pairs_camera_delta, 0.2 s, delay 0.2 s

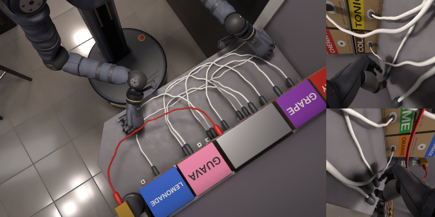R -148 83 1103, -59 52 62, 50 84 -22, 14, tips 15 26 124, 15 67 125, 6 43 74, -10 41 66, -21 39 59. L 434 -258 1162, 63 -18 76, -50 -84 22, 14, tips 15 -26 124, 15 -68 125, 6 -43 74, -10 -41 66, -22 -39 60. Camera 1117, 0 -20 -98

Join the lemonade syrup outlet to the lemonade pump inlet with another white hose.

R: position x=+18 y=-7 z=+11 rotation rx=+0.0 ry=+0.1 rz=-0.1 grip=+1 thumb thumb_x=+0 thumb_y=+0 thumb_z=+0 index index_x=+0 index_y=+0 index_z=+0 middle middle_x=+0 middle_y=+0 middle_z=+0 ring ring_x=+0 ring_y=+0 ring_z=+0 little little_x=-1 little_y=+0 little_z=+0 | L: position x=+1 y=+5 z=+15 rotation rx=+0.0 ry=+0.1 rz=+0.2 grip=+1 thumb thumb_x=+0 thumb_y=+1 thumb_z=+0 index index_x=+0 index_y=+0 index_z=+0 middle middle_x=+0 middle_y=+0 middle_z=+0 ring ring_x=+0 ring_y=+0 ring_z=-1 little little_x=+0 little_y=+0 little_z=+0
